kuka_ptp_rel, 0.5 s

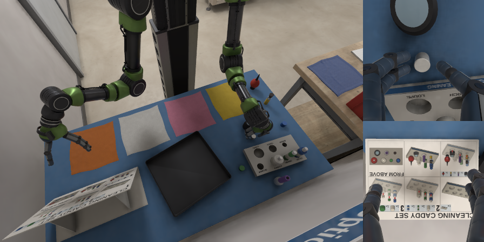R joints 64 12 117 9 -76 -145, 389 -656 1057, 55 0 -83, -8 100 -5, 126, tips 0 -75 146, 12 74 147, -12 74 147. L joints -12 12 86 -40 -92 -100, 555 192 849, 0 0 -100, 32 95 1, 40, tips 0 29 145, 12 -28 146, -12 -28 147. Torso joints 675. Base. Camera 765 -294 1738, -44 15 -88, 37 93 -3

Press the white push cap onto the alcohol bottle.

L: PTP_REL {A1 0.08, A2 0.02, A3 -0.57, A4 0.02, A5 0.46, A6 0.29}
L: GRIP(33.4)
L: SET_thumb({thumb_x 0.0, thumb_y -5.0, thumb_z -0.3})
L: SET_index({index_x 0.0, index_y 3.3, index_z -0.2})
L: SET_middle({middle_x 0.0, middle_y 5.3, middle_z 0.0})
